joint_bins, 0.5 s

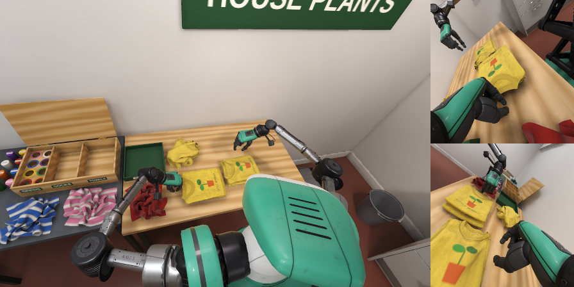R joints 78 46 -69 78 114 -66 -60, 570 -145 121, 3 16 -99, 15 98 17, 17, tips 15 25 125, 15 69 125, 6 44 75, -10 40 66, -21 39 60. L joints 67 71 -74 105 110 -59 -63, 440 232 35, 1 0 -100, -10 100 0, 0, tips 15 -37 125, 16 -55 125, 6 -44 74, -10 -40 66, -21 -39 60. Torso joints 232. Base. Camera -31 246 971, 60 -24 -76, -26 -96 10

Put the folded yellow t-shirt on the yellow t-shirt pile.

125 130 131 126 132 127 122 45 128 128 128 128 128 128 128 128 128 128 128 128 128 128 128 128 126 128 129 126 129 131 0 128 128 128 128 127 128 128 128 128 128 128 128 128 128 128 128 128 128 128
